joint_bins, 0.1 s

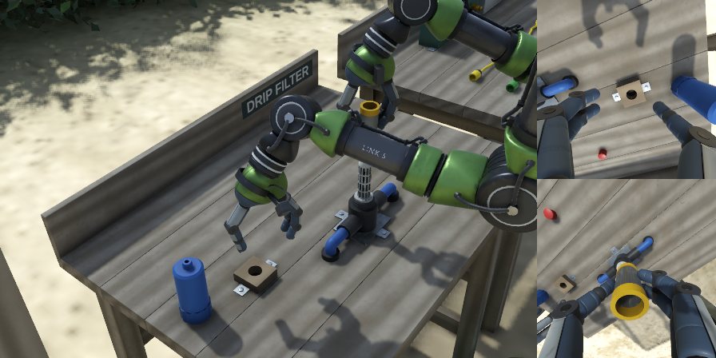R joints -44 18 99 15 -80 159, 455 171 235, 0 -1 -100, -39 -92 0, 28, tips 0 -22 145, 12 23 146, -12 23 146. L joints 25 -2 105 -31 -77 -130, 433 449 124, 0 0 -100, 25 97 0, 73, tips 0 45 145, 12 -44 146, -12 -44 146. Torso joints 760. Camera -215 913 847, 64 -48 -60, -63 -78 -6

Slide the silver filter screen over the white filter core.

127 128 128 128 129 128 26 128 128 128 128 128 128 128 128 128 128 128 128 128 128 128 147 128 128 128 128 128 128 128 128 128 128
